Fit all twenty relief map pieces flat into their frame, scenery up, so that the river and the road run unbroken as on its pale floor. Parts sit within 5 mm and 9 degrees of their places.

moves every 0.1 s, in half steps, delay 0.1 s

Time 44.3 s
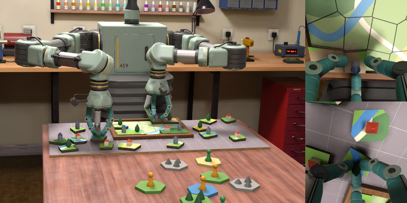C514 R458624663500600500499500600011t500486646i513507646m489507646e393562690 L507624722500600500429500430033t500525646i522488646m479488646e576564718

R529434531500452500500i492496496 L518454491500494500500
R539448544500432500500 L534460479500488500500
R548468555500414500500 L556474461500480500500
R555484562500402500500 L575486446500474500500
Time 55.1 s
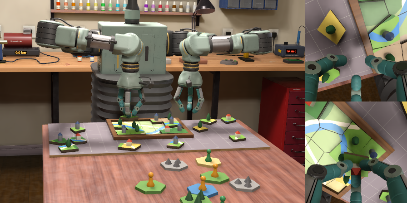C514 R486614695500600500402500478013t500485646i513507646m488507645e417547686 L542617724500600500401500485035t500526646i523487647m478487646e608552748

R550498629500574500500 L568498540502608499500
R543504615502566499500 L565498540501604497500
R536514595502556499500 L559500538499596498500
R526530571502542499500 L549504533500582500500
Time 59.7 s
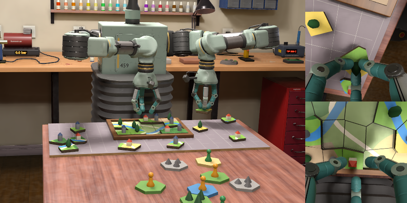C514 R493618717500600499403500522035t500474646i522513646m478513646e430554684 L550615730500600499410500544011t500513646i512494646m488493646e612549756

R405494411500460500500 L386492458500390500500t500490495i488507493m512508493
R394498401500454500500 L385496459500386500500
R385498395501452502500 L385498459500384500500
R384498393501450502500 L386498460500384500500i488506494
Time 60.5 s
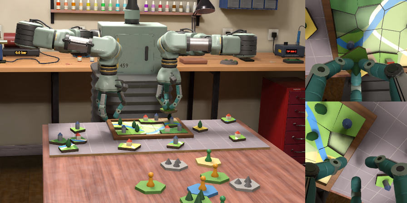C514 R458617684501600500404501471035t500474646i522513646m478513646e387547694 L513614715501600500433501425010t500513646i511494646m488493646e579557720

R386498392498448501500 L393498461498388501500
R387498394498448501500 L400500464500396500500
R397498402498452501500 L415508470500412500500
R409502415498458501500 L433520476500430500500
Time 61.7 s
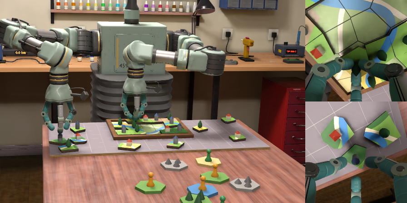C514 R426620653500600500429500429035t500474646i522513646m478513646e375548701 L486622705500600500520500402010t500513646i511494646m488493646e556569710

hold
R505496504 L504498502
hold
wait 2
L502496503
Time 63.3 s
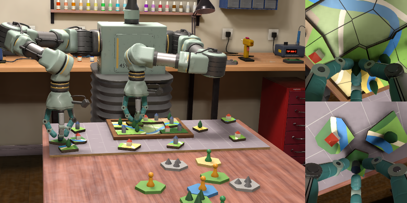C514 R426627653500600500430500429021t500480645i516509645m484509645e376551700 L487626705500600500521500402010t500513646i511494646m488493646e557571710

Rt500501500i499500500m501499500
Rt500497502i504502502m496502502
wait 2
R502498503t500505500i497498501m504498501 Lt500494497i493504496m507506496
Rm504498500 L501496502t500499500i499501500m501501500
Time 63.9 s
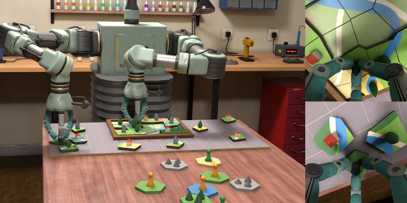C514 R426627653500600500430500429025t500479647i518510646m482510646e376552700 L487626705500600500521500402010t500513646i512494646m488493646e557572710

Rt500506500i496498500m505498500 Lt500501500i501499500m499499500
R501498502t500505500i495497500m505497500 Lt500502500i502499500m498499500
Rt500501499i497499499m503499499 Lt500503499i503498499m497498499
R501496502t500505498i493496497m507496497 Lt500506500i506497500m495497500
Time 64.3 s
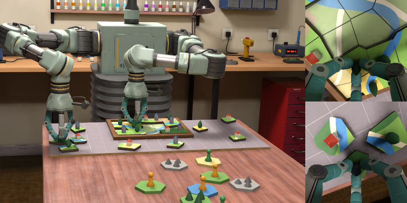C514 R426627653500600500430500429013t500486647i513507647m487507647e376552700 L487626705500600500521500402015t500516646i513493646m486492646e557572710

R502484503500502500500t500508496i490495494m510494494 L502490503t500509500i508495500m492495500
R505468504 L502480503
R516446511500510500500t500506497 L504464502t500505500
R533432519500520500500i492495496m508495495 L507452500500496500500i502498501
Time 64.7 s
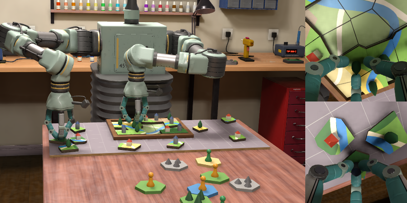C514 R427625653500600500429500429010t500487646i511506646m489507646e376550700 L487625705500600500521500402032t500524646i521488646m479488646e557570710

R560434531500536500500 L523448495500488500500
R586446543500550500500 L542456492501478502500
R610468556500566500500 L570472484501462502500
R627484565500578500500 L593484480500450500500
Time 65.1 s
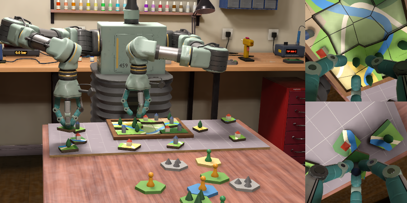C514 R437615658500600500416500446010t500487646i512506646m489507646e381545698 L491617704500600500528500404035t500526646i522487647m478487646e562566712

R638494570500584500500 L613494474500438500500
R640496570500588500500t500508496i490494494m510494494 L623496471500434500500
R640496573500588500500t500509495i489493493m511493493 L627498470500430500500
R640496573500590500500t500510495i488493493m512492493 L629498469500428500500
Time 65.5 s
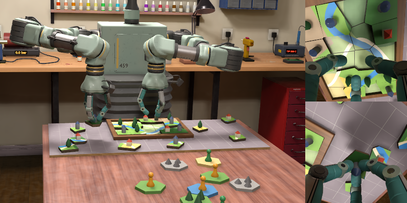C514 R459614669500600500400500490010t500487646i511506646m489507646e396547691 L509616699499600500560501420035t500526646i522487647m478487646e579567719

R640498573499588498500 L629498469499428498500
R641498572499588498500 L629498469499428498500
R641498572499588498500 L629498469502430499500
R641498572502590499500 L629498469502430499500
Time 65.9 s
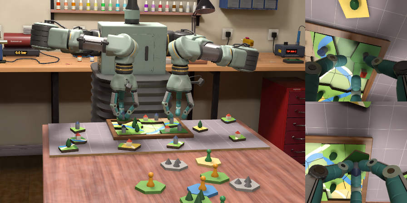C514 R483614681500600500408500540009t500487646i511506646m489506646e416549685 L531616693499600500587500451035t500526646i522487647m478487646e593568730

R640498573502590499500 L629498469500430500500
R637498573502588499500 L628496467499428498500
R630496570499584498500 L626496468499428498500
R620498564499578498500 L625496470499430498500
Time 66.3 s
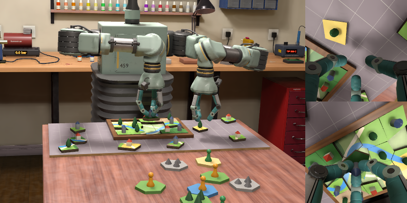C514 R510614694500600500444500583009t500487646i511506646m489506646e440553685 L556616687499600500600501495035t500526646i522487647m478487646e602568739

R601508553499566498500 L619500471499434498500
R578520541500552500500e584536521 L608504473499440498500
R553536528500534500500t500508496i491494495m509493495e556548515 L586514479499452498500
R530546519500522500500t500506497i493495496m507494496e534548509 L562522485499464498500e503522505
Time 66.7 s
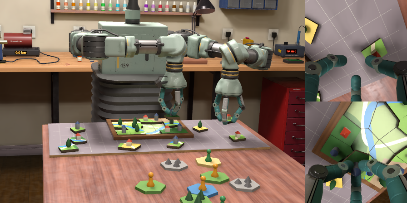C514 R524616701500600500472500596010t500487646i511506646m489506646e456558689 L573617682499600500596501528035t500526646i522487647m478487646e606568744

R514536510499510498500 L534518493
R503522505 L512510497500490500500
hold
hold
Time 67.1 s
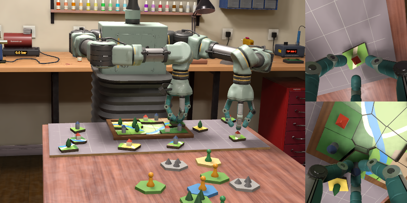C514 R527622702500600500479500598010t500486646i511506646m488506646e458562689 L579620681500600500592500539035t500526646i522487647m478487646e607571745

L497496502
hold
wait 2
R494498499 L496496500
L494496501
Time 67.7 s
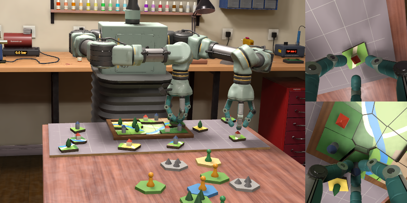C514 R527622702500600500479500598010t500486646i511506646m488506646e458562689 L579620681500600500592500540035t500526646i522487647m478487646e607571745

hold
hold
R497498502
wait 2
R497498502 L498512501t500499500i499501499
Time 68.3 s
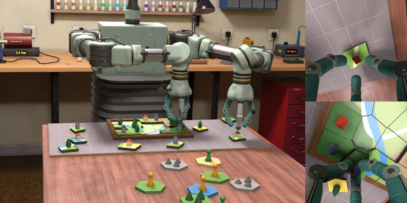C514 R526622702500600500479500598010t500486646i511506646m488506646e457562689 L579620681500600500592500540035t500526646i522487647m478487646e606571745

R497500502502500499500 L498526501501500497500t500497499i495503498m504502499
R497508502 L498536501t500498501i497502500m502501501
R497514502 L498532501t500499499i497502499m502501499
R498518501 L498524501t500494498i493504497m507504497
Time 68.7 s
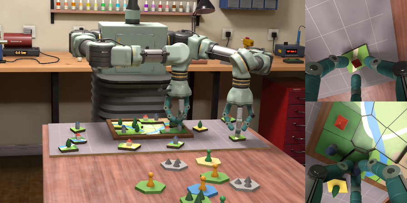C514 R526624702501600501479500598010t500486646i511506646m488506646e457564689 L579625681501600500592499540030t500524646i519489646m480488646e606574745

R498518501 L498514501t500499500i499501500m501501500
Lt500496500i496503499m505503499
L498502501t500502502i504498502m497499502
L498498501
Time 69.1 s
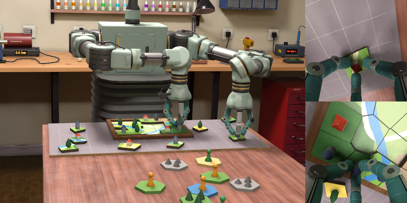C514 R526626702501600501479499598010t500486646i511506646m488506646e457565689 L579627681501600500592499540022t500520646i516491645m484491645e606575745

hold
hold
Rt500504498i497497498m504497498 L498498501t500495500i497502501m504502501
Rt500499500i499500500m501500500 Lm504502500
Rt500498500i501501500m499501500 Lt500494500i496502500m505502500
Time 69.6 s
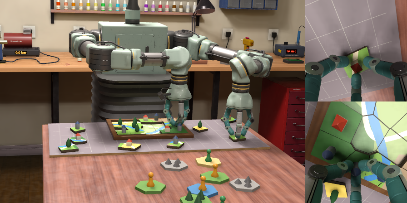C514 R526626702501600501479500598011t500486646i512506646m488506646e457565689 L579628681501600500592499540022t500519647i517490647m483491647e606575745

Rt500497500i502501500m497501500 Lt500495500i495503500m505503500
Rt500497500i503502500m496502500 Lt500498499i497502499m503501499
R497496502t500492500i508504500m492504500 Lt500495498i492504497m507504497
R497488502t500492500i508505500m492505500 L497482502t500492495i488506493m511506493
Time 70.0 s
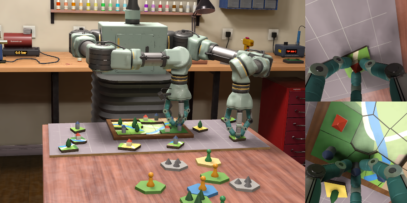C514 R526626702501600501479500598020t500481646i516508646m484509646e457565689 L579628680501600500592499540015t500515646i514492647m486492647e606575745

R497480502t500493500 L495466503500502500500t500490495i486507492m513508492
R497464499500498500500i504503501 L495444503
R493452497500496500500 L493432504500504500500m513506493
R485450483500484500500 L481434507500512500500
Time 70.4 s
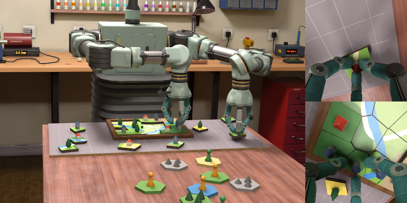C514 R526623702501600501478500598034t500474646i522512646m478512646e456562689 L579622681501600500592499539013t500514646i513493646m487493646e606571745

R472456466500468500500 L464446513500522500500
R454472441500448500500 L435466524500538500500
R436486420499430498500 L410482530500554500500
R421494399499412498500 L383492540500572500500
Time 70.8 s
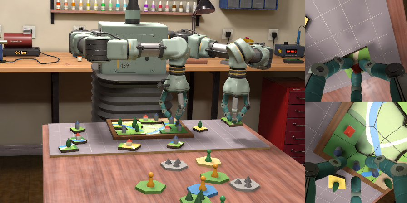C514 R521616695500600501459500591035t500474646i522513647m478512646e449556687 L572614683501600500597500525013t500514645i513493646m487493646e605567743

R410496386499400498500 L366496546500584500500
R405498378498392501500 L355496550500590500500
R403498374498390501500 L351498552501592502500
R403498374498388501500 L351498552501592502500
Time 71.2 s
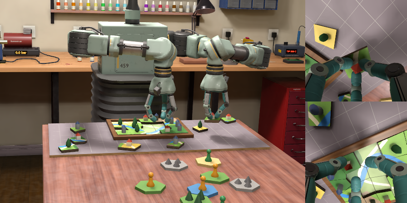C514 R505616674500600501412500548035t500474646i522513647m478512646e435551685 L547614691501600499596499471013t500514645i513493646m487493646e600566736

R404496376498390501500 L351498552501592502500
R410500386500398500500 L351496552500594500500
R422504400499410498500 L353496551500592500500
R438514423499428498500 L359496550500588500500
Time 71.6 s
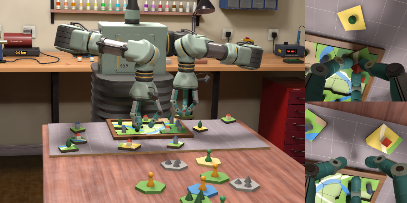C514 R491617656500600501400500497035t500474646i522513647m478512646e427549685 L525614699500600499572499431013t500514645i513493646m487493646e587565725

R455520446498448501500 L371500547500582500500
R475518471498470501500 L392508542500568500500
R488508489498486501500 L414520532501554502500
L441538523501536502500e450536477
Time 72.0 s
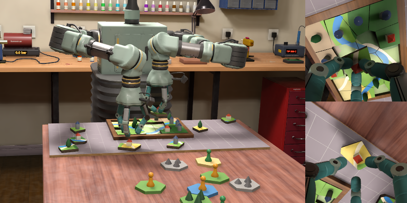C514 R484620647500600500405500468035t500474646i522513647m478512646e425550685 L503615707501600499531499405013t500514645i513493646m487493646e571564715

L465550515501524502500e469546488
Re506510499 L484542508e489536497
R501498502 Le500518500
hold
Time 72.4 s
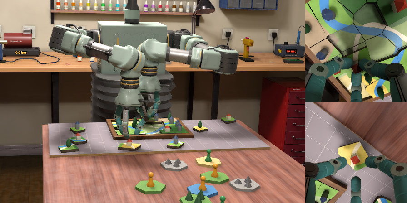C514 R484620646500600500405500468035t500474646i522513647m478512646e425551685 L498623708500600500520500402013t500514645i513493646m487493646e568569714

hold
hold
hold
hold
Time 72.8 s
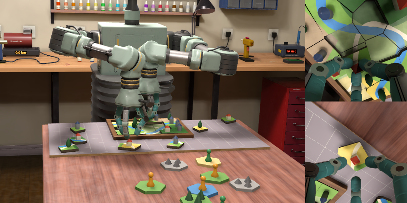C514 R484620646500600500405500468035t500474646i522513647m478512646e425551685 L498623708500600500521500402013t500514645i513493646m487493646e568569714

hold
R503498505 L501498502
L503498501
hold
L501498502
hold
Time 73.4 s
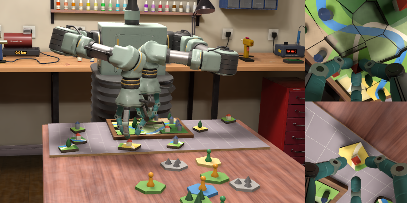C514 R484620647500600500405500468035t500474646i522513647m478512646e425551685 L499623708500600500521500402013t500514645i513493646m487493646e568569714

hold
R498512501i498499499m501500500 L502500503
R498526501t500503499i494497497m505498498 L502502503
R498536501t500502501i497499500m502499501 L504508502
R501532502t500501500i498499500m502499500 L501514502
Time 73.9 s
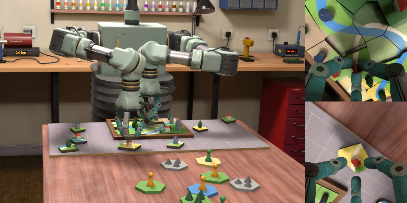C514 R484624647500600500405500468029t500476646i519511645m481511645e425554684 L499623708500600500521500402013t500514645i513493646m487493646e568570714

R501524502t500505499i494496498m506496498 L498518504
R501514502t500501500i499499500m501499500 L496516505
R499508503t500505499i495497498m505497498 L496510505
Rt500499501i504502502m497502502 L498504504
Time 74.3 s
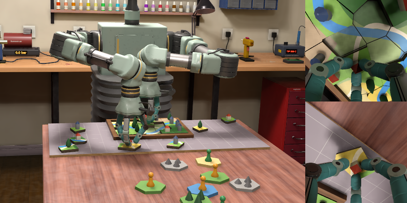C514 R484627646500600500405500468021t500480646i515509645m484509645e426556684 L499626709500600500521500402013t500514645i513493646m487493646e568572714

hold
hold
R499498503t500503500i498499500m503498500 Lt500494497i490505494m510504495
Rt500505500i496498500 Lt500498499i496502498m503502498
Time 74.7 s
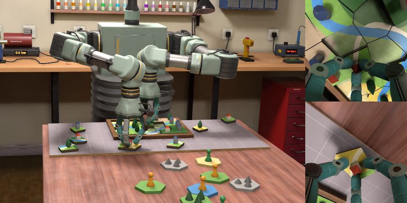C514 R484628646500600500405500468024t500480646i518510646m483510647e426556684 L498627709500600500521500402013t500514646i513493646m487493646e568572714

Rm505497500 L499496503t500501500i501500500m499500500
R499498503t500504500i496498500m504498500 Lt500502500i502499500m498499500
Rt500504500i496498500m504498500 Lt500503500i503498500m497498500
R499496503t500501500i499500500m501499500 Lt500504500i503498500m497498500
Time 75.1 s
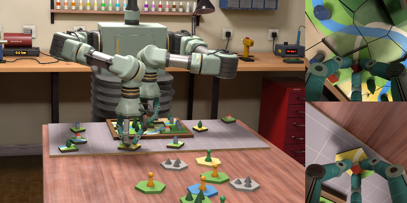C514 R484628647500600500405500468016t500483647i514508646m486509647e426556684 L498626709500600500521500402018t500516646i516492646m485492646e568572714

R499482503t500503498i496498498m505496497 L501490502t500508500i507496500m493496500
R499464506500504500500t500507496i492495495m510494494 L501482502t500508500i506496500m494496500
R500442514500514500500t500509495i489494493m512492492 L501468502t500506501
R499428529500528500500t500507497i493496496m509494495 L505456504m498498501
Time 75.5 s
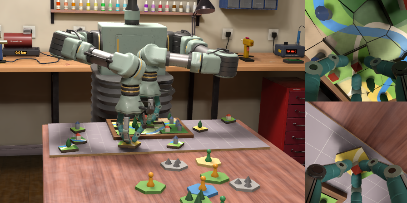C514 R484623647500600500404500470013t500484646i512507645m488508646e425553684 L499624709500600500521500402033t500525646i522488646m479488646e568570714

R499430548500550500500t500506497i494497497 L521452511
R497442568500572500500m508494496 L539458518499498498500
R497464586500594500500e463496502 L565474528
R497482598500608500500e464514499 L586486536500496500500
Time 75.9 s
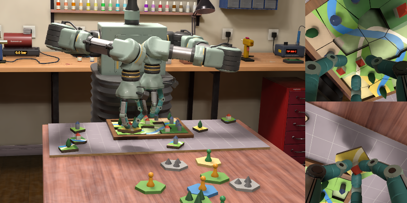C514 R484613659500600500401500514013t500484646i512507645m487508646e420548686 L506617711500600499521499402036t500526647i522487646m478487647e573566716

R497494605500618500500t500508497i492496496m510492494 L605496543500494500500
R498498610500622500500t500509496i490495495m512491493 L615498549
R497496613502624499500 L622498552502494499500
R497496613502626499500i491495495 L625498554502494499500
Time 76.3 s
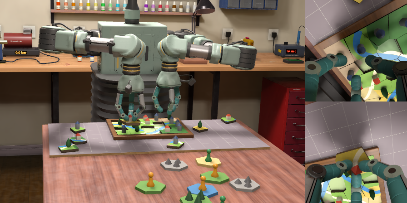C514 R484613674500600499426501568013t500484646i511507645m487508646e414551685 L522617718500600499524499403036t500526647i522487646m478487647e591565728

R495496614502628499500 L627498553500494500500
R495498614500628500500 L627498553500494500500
R496498615501628502500 L627498553500494500500
R495498614503628501500e525556494 L627496553502494499500
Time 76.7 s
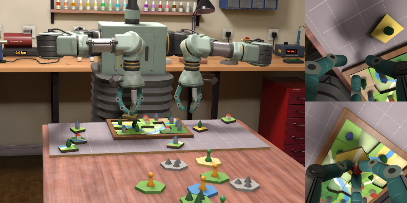C514 R483613693500600499490501600013t500484646i511507645m487508646e414557685 L544617726499600499528500404036t500526647i522487646m478487647e610564750

R497498608502624499500 L629498552502494499500
R494498600502616499500m511490493 L627498553502494499500
R495508586500598500500 L619500551499494498500
R496520569500578500500 L610500547499494498500
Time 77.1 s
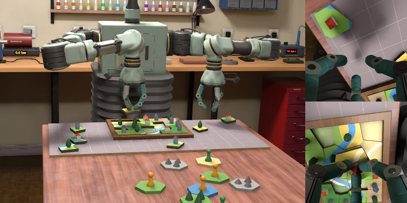C514 R483614712500600499559500581013t500484646i511507645m487507646e419567684 L568618736499600500531500405036t500526647i522487646m478487647e621563777

R497540549500554500500 L589506537
R496556531502536499500 L566514527
R496550517t500507497i496497498m508492495 L538514516502498499500
Ri496498498 L518508510
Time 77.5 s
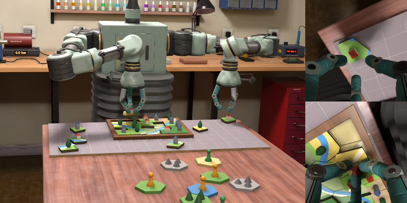C514 R483621717500600500574500567013t500484646i511507645m487507646e422576685 L579620740500600500533500406036t500526647i522487646m478487647e624563794

R499508503500502500500
hold
R499498503
hold
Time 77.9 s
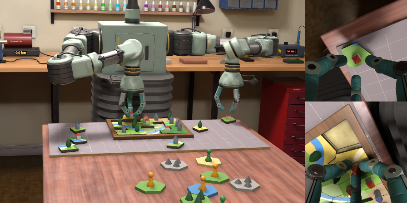C514 R483623717500600500575500567013t500484646i512507645m487507646e422577685 L580620740500600500533500406036t500526647i522487646m478487647e624563795

hold
hold
R496498500 L494496499
R494498499
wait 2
